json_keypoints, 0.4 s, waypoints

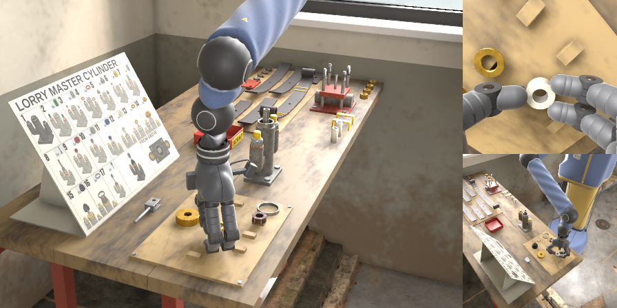R 828 160 14, -1 -1 -100, -34 94 -1, 21, tips 0 -24 158, 15 19 160, -15 19 160. Base. Camera 775 1106 629, 2 -91 -41, -100 -3 2
{"arm": {"points": [828.4, 162.0, 134.5, 834.6, 141.0, 14.7, 820.5, 179.6, 14.3], "thumb": [0.0, -24.1, 158.4], "index": [15.2, 19.5, 160.3], "middle": [-15.2, 19.4, 160.0]}, "base": [0.0, 0.0, 0.000]}

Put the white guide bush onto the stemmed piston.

{"arm": {"points": [813.9, 115.1, 189.6, 820.0, 102.0, 69.7, 806.9, 125.0, 69.4], "thumb": [0.0, -20.7, 156.8], "index": [15.2, 17.1, 159.1], "middle": [-15.2, 17.6, 159.0]}}
